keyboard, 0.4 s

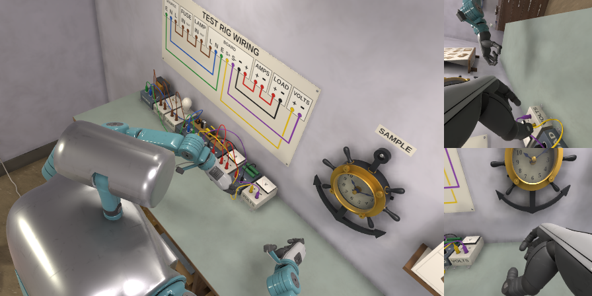R 318 990 524, -24 70 67, 92 -4 38, 25, tips 17 19 106, 16 74 107, 6 44 74. L 152 994 737, 42 83 38, -66 0 75, 25, tips 15 -19 124, 15 -74 125, 6 -44 75. Base. Camera 1136, 10 73 67, 99 -13 0

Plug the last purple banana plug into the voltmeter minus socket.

esc
